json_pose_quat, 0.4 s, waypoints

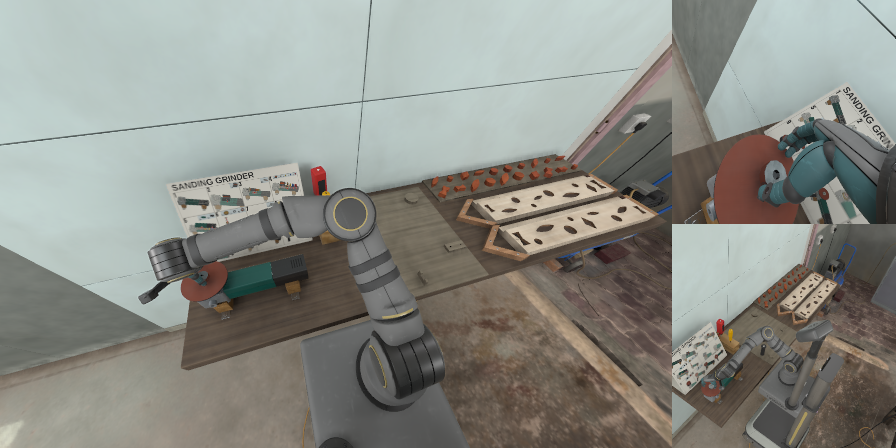R 379 407 149, -1 0 -100, 92 39 -1, 49, tips 12 7 105, 18 68 106, 3 68 105. Base. Camera 14 139 675, 63 -17 -76, -27 -96 0
{"arm": {"position": [0.379, 0.407, 0.149], "rotation": [0.004, -0.554, -0.833, 0.001], "gripper": 0.049, "thumb": [0.012, 0.007, 0.105], "index": [0.018, 0.068, 0.106], "middle": [0.003, 0.068, 0.105]}, "base": [0.000, 0.000, 0.000]}

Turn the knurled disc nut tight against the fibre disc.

{"arm": {"position": [0.398, 0.425, 0.149], "rotation": [0.004, -0.556, -0.831, -0.001], "gripper": 0.038, "thumb": [0.013, 0.012, 0.104], "index": [0.018, 0.069, 0.106]}}
